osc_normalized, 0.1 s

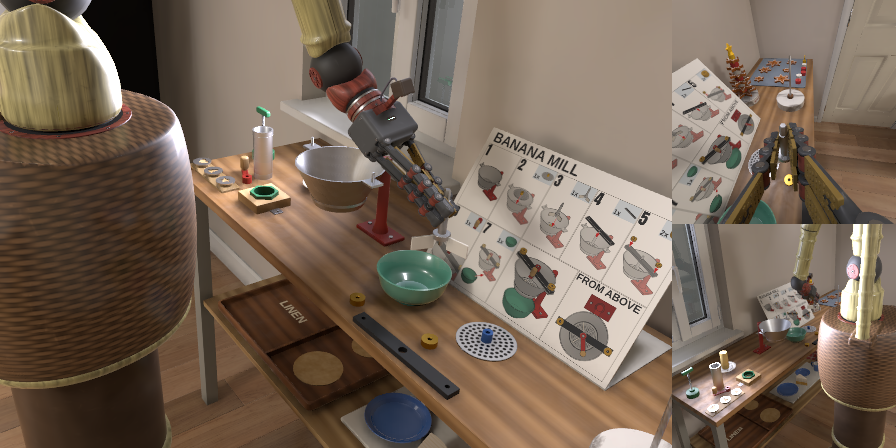R 411 -402 250, 4 -82 -57, -100 -4 -1, 11. Base. Camera -289 -885 665, 62 62 -48, 73 -69 5

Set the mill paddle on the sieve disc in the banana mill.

[0.039, 0.127, 0.067, 0.002, -0.001, -0.012, 0.99, 0.000, 0.000, 0.000]
